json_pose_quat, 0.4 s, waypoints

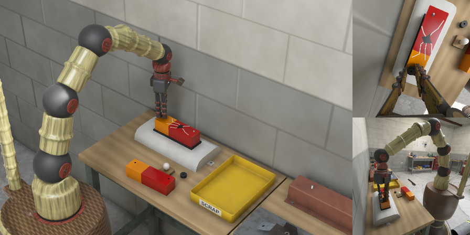R 646 128 135, 1 1 -100, -87 -50 -2, 24. Camera -636 -1318 1460, 56 60 -57, 73 -69 0
{"arm": {"position": [0.646, 0.128, 0.135], "rotation": [0.007, -0.865, 0.501, -0.004], "gripper": 0.024}}

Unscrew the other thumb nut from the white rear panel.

{"arm": {"position": [0.639, 0.121, 0.137], "rotation": [-0.001, -0.992, 0.126, 0.001], "gripper": 0.034}}
